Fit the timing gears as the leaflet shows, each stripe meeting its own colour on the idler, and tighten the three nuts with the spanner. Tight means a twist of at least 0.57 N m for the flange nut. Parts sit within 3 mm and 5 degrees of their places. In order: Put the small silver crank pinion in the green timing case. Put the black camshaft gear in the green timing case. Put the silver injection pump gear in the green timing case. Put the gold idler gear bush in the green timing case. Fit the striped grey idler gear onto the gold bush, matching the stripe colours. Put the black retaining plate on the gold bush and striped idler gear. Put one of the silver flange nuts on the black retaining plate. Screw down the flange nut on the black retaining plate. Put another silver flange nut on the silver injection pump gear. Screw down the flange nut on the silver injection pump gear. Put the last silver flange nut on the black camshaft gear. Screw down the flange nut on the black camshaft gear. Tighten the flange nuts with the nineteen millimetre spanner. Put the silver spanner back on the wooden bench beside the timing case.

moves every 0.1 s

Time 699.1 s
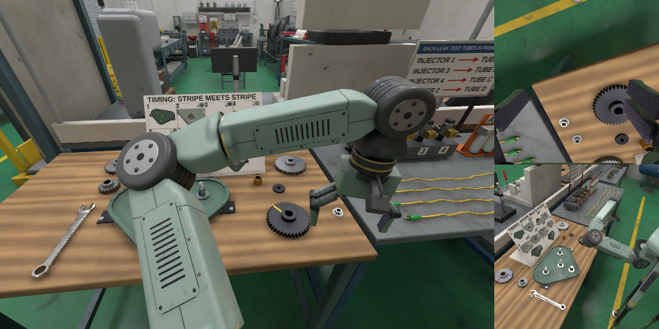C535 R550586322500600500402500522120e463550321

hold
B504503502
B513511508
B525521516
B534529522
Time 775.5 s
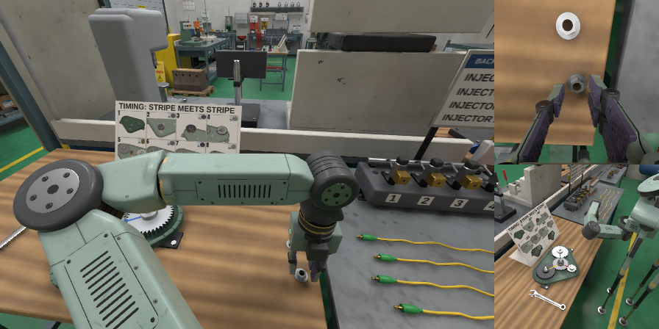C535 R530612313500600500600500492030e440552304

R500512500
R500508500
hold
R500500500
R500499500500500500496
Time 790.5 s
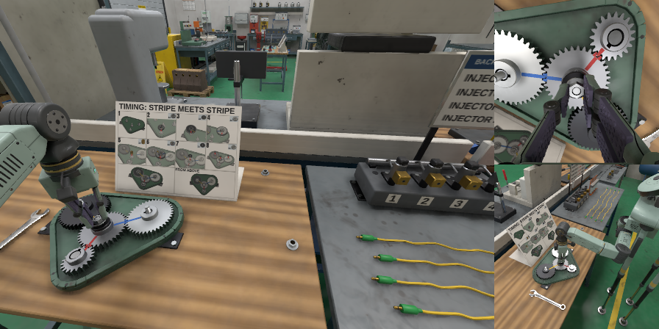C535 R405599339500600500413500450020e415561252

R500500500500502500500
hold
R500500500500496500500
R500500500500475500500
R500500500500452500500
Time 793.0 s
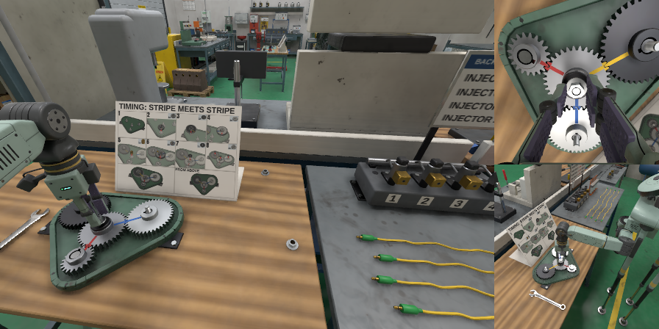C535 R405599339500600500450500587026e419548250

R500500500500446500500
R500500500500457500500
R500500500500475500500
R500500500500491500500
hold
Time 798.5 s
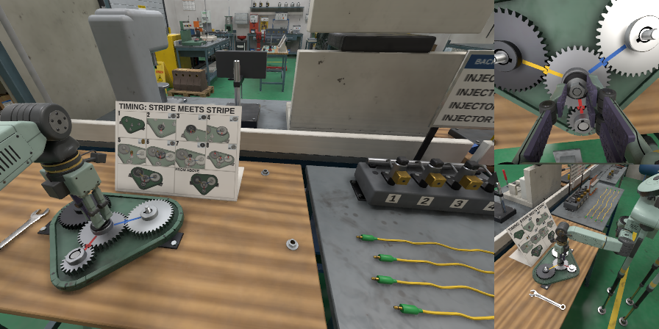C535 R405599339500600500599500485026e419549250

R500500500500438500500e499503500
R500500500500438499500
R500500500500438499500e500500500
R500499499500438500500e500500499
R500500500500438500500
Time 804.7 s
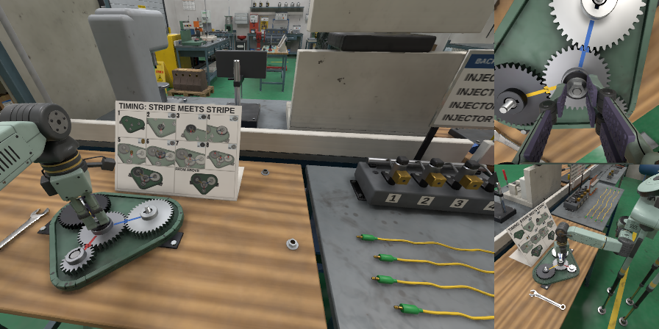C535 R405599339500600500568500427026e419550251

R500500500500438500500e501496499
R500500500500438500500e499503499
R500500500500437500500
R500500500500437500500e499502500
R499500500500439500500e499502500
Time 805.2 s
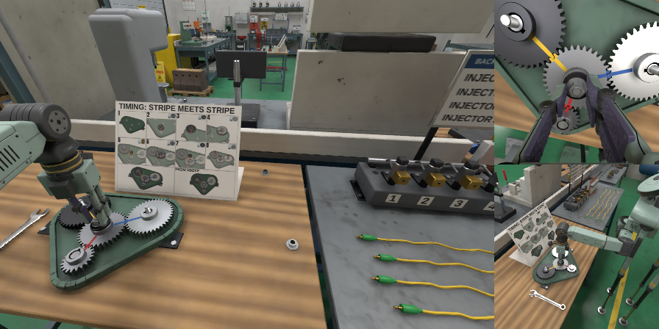C535 R405600339500600500596500529026e419549250

R500501500500438500500e499503500
R500500500500438500500e499502500
R500499500500439500500
R500500500500438500500e500501500
R500500500500438500500
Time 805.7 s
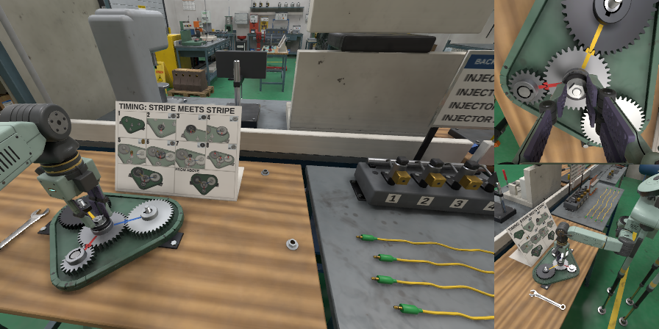C535 R405599339500600501516500599026e419549250

R500501500500438500500e500500500
R500499500500437500500e499502500
R500500500500441499500
R500500500500447499500e500500500
R500500500500456500500e498505500
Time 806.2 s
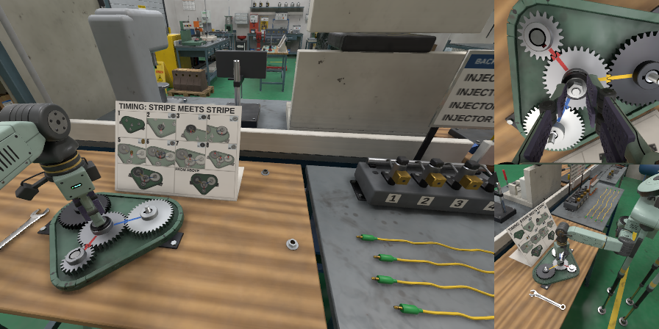C535 R405599339500600500423500563026e419549250

R500500500500474500500
R500500500500490500500
R500500500
hold
R500500500500501500487
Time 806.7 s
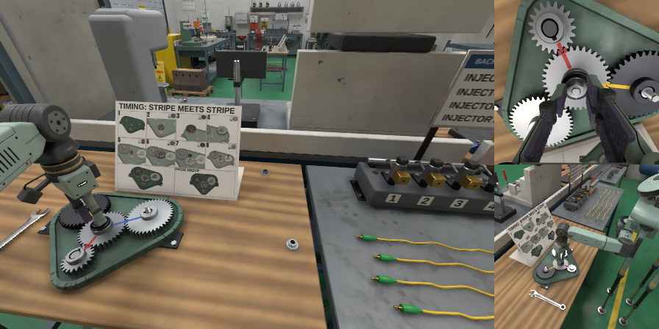C535 R405600339500600501414500550026e419550250

hold
hold
hold
hold
R500500500500500500494
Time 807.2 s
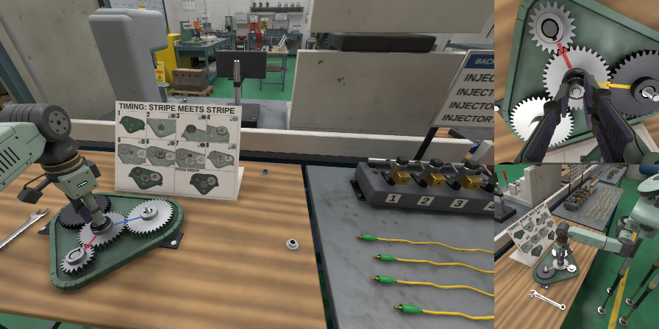C535 R405600339500600501414500551018e419550250

R500500500500503500500
R500500500500522500500
R500500500500543500500
R500500500500555500500
R500500500500556500500
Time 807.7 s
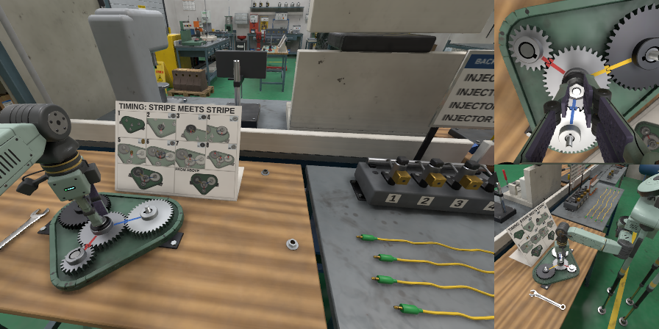C535 R405600339500600500459500591018e418553251

R500500500500556500500
R500500500500557501500
R500500500500557501500
R499500500500556500500
R499500500500556500500e500500500
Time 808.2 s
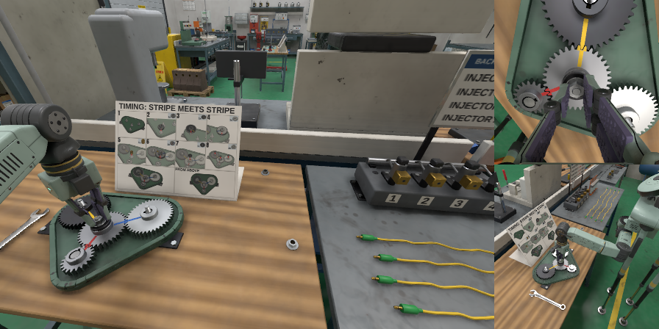C535 R405600339500600500556500583018e416558251

R500500500500556500500
R500500500500558500500
R500500500500557500500
R500500500500556500500e501496499
R500500500500557500500e502493498
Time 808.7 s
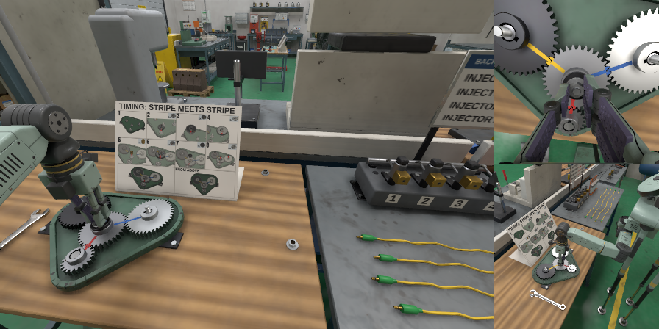C535 R405600339500600500600500493018e416559252

R500500500500557500500
R500500500500555500500e499504500
R500500500500557500500e501496499
R500500500500557500500
R500500500500556500500
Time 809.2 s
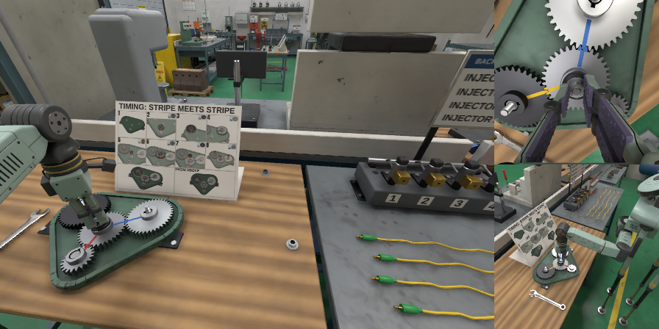C535 R405600339500600500547500412018e416558251

R500500500500556500500e499504500
R500500500500548500500e502493499
R500500500500540500500
R500500500500531500500
R500500500500522500500
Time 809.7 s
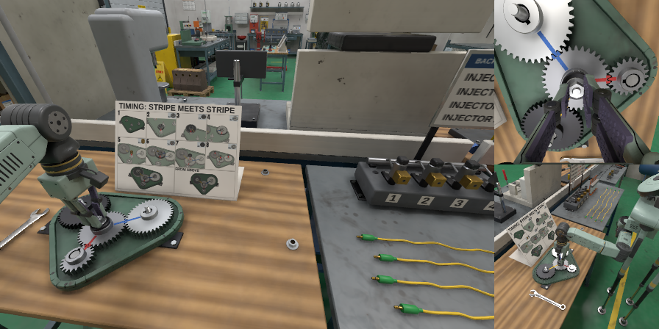C535 R405600339500600500475500403018e416558251

R500500500500515500500
R500500500500510500500
R500500500500507500500
R500500500500505500500
hold
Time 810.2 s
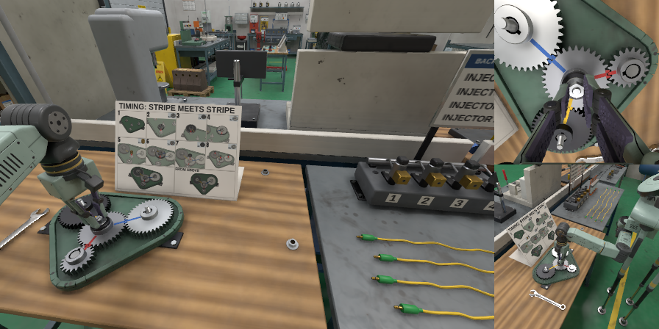C535 R405600339500600500462500407018e416559252

hold
R500500500500501500514
hold
hold
hold
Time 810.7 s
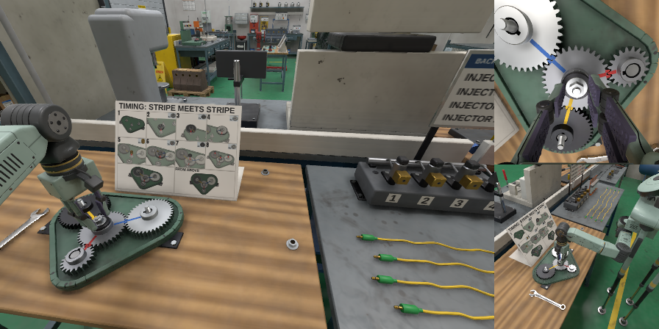C535 R405600339500600500461500408032e416559252

hold
hold
R501489500
R503480500500498500500
R513481499500493500500
R525489499500487500500
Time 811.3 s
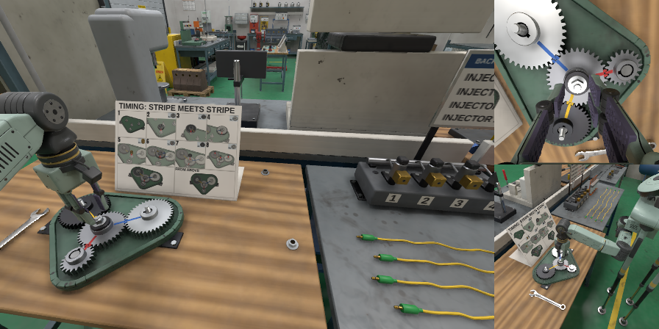C535 R407594339500600500465500406032e417556252

R541497498500479500500e504486493
R554502497500472500503
R562504496500468499500
R563504497500467499500
R564505497500466499500e503493507
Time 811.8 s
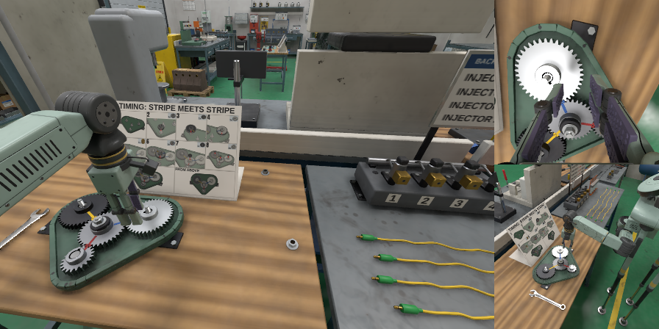C535 R435594338499600500514501401035e419548250

R565504497500466499500e503495512
R566505497500465499500e501501519
R567504497500465499500e503499524
R565504497500466499500e504500529
R565504496500466499503e507498533
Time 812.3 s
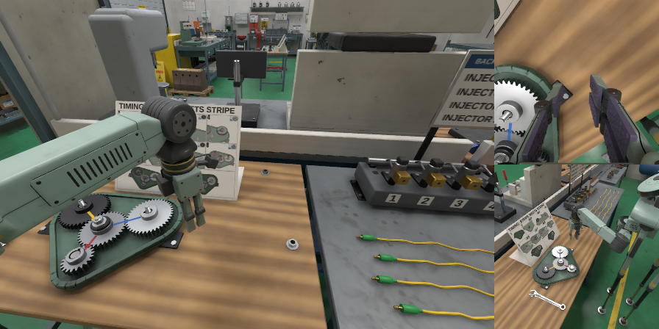C535 R469597336499600500569501428035e421547260

R565505497500466499500e508501539
R564505497500467498503e512501542
R565504497500466498500e516503547
R564504497500466499500e520505551
R566504497500466499500e526506555
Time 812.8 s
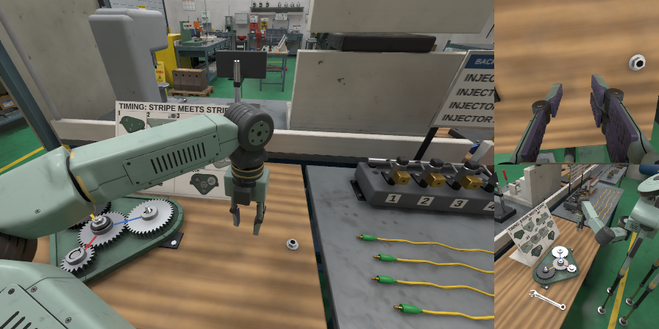C535 R503599334500600500598500481039e429547283

R562505497500467499500e530503551
R554509497500471499500e529508546
R543515498500477499500e527508537
R526521499500486499500e515508521
R512522500500494499500
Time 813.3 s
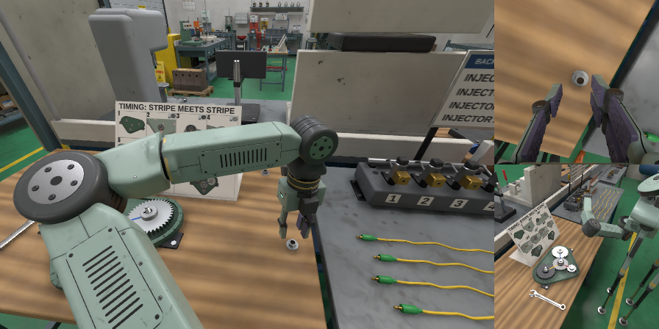C535 R528606333500600500597500526039e442549304

R503515500
hold
hold
hold
hold
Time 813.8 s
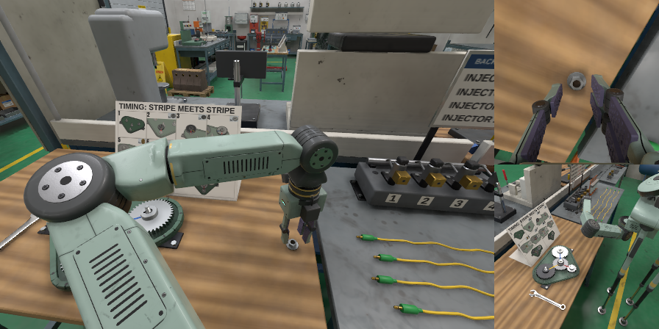C535 R529609333500600500596500527039e442551305

R500502501500494500500
R500503501500488500500e500499500
R499505501500479501500e499509504
R500506500500472500496e500509504
R500507500500470500500
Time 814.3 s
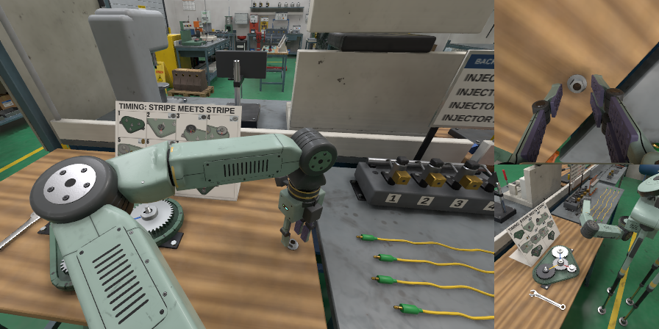C535 R529611333500600500585500553038e442553306

R500507500500472500492
R500508500500480500500
R500509500500488500494
hold
R500502500500499500488
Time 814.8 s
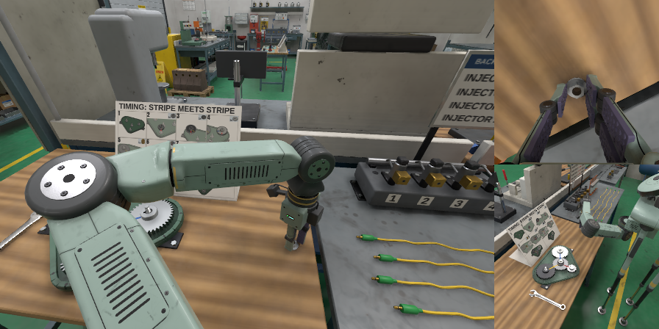C535 R529615333500600500564500577026e443551305

hold
hold
hold
hold
R500500500500500500495
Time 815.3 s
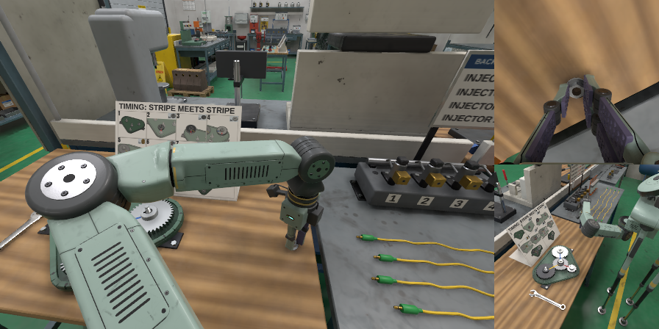C535 R529615333500600500564500577018e443551305

hold
hold
R499490500e500499499
R496480501500498500500e496504498
R484475503500494500500e489509493
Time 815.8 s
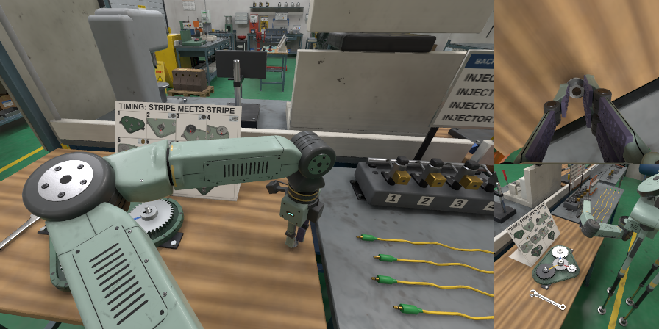C535 R528611333500600500563500577018e442551305

R471477505500489500500e482505482
R458482508500483500500e476500471
R451488509500480500500e474500465
R447492509500479500500e475502463
R445493510500478501500
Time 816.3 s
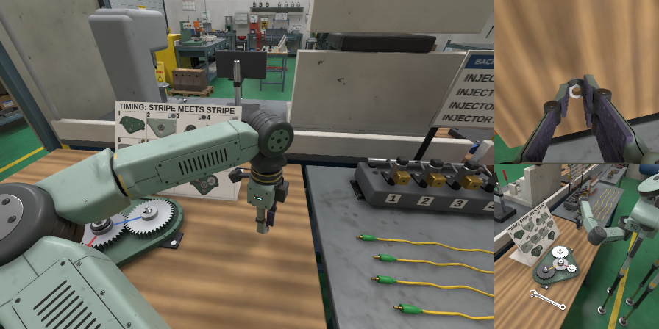C535 R506603337501600500538499593018e430553290

R446493510500478501500
R446492510500478501500
R445492509500478501500
R446492509500478500500
R447493510500478500500e495492474
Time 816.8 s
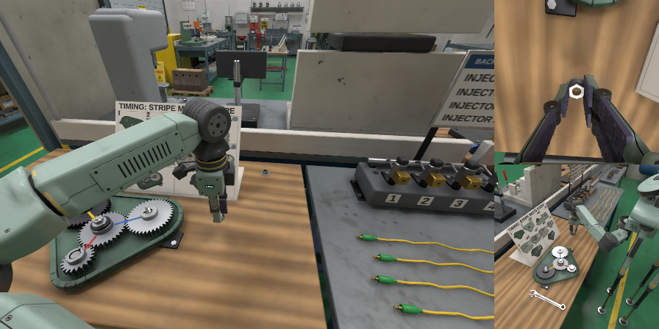C535 R478599342501600500499500600018e422552272

R445493510500478501500
R446492510500478501500
R446492510500478501500
R447493510500479501500
R447493510500479501500
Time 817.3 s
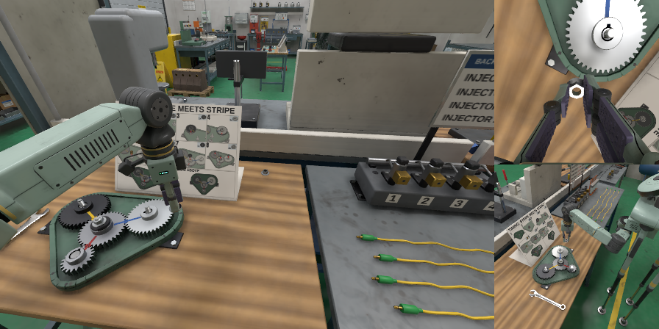C535 R450595347500600500460500592018e421549263

R451494509500480501500
R459496507501483501500
R474505505501489501500
R486512503500495500500
R495510502500498500500
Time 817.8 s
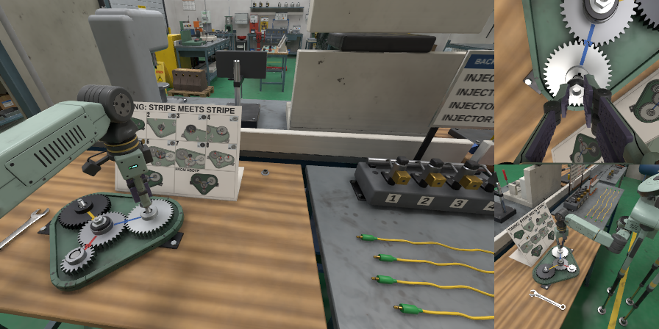C535 R431595350500600500438500579018e420549262

hold
R501500500
hold
hold
R501502500
